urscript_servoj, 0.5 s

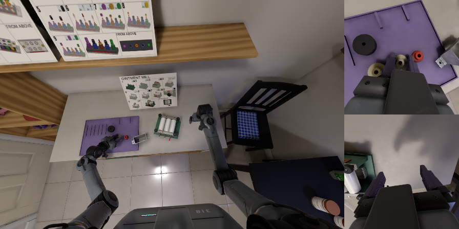R joints 6 -1 -5 86 -1 -92 6, 469 -208 120, 0 0 -100, 0 -100 0, 94. L joints -3 6 46 68 -60 -36 -22, 404 408 37, 56 -31 -76, -48 -88 0, 33. Torso joints 636. Base. Camera 216 -3 943, 36 -2 -93, -6 -100 0
servoj([0.1090, -0.0099, -0.0860, 1.5025, -0.0123, -1.6120, 0.0989]) # right
rq_move(0) # right
servoj([-0.0523, 0.0969, 0.7950, 1.1870, -1.0473, -0.6350, -0.3895]) # left
rq_move(165) # left
set_torso([0.636])
set_base([0.000, 0.000, 0.0000])

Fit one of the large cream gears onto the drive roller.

servoj([-0.0579, 0.0924, 0.7996, 1.2209, -1.0686, -0.6488, -0.3609]) # left
rq_move(255) # left
